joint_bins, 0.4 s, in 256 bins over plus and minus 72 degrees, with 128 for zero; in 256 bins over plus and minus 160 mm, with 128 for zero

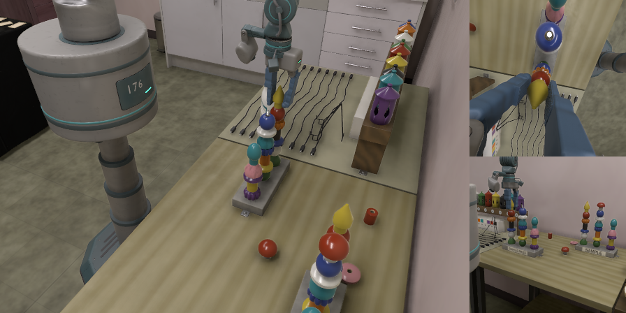R joints -14 45 109 -1 26 -73, 532 119 247, -1 -1 -100, -100 4 1, 31. Torso joints 412. Base. Camera 830 -688 731, -36 69 -62, 89 46 0

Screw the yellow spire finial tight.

126 129 125 128 129 214 2 128 128 128 128
